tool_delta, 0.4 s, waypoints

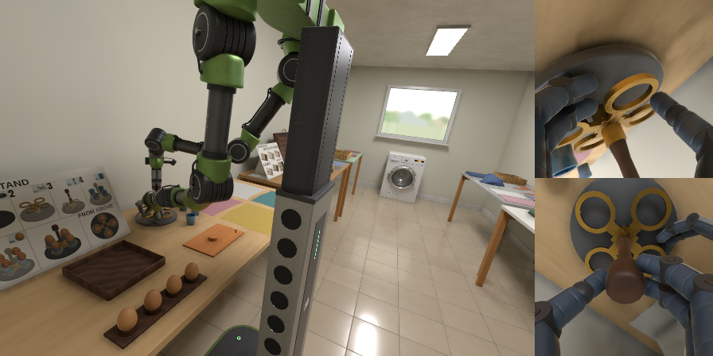R -473 395 1122, 0 100 -1, 40 -1 -92, 22, tips 0 -20 144, 12 19 146, -12 19 146. L -479 510 1049, -41 77 49, -88 -47 -2, 46, tips 0 32 146, 12 -31 146, -12 -30 147. Base. Camera 1381, 3 26 97, 99 -11 0

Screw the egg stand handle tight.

R498499499501500575485t500523490i500483493m500481493 L504495505500501501512t500500500i500478503m500500500 B500500500
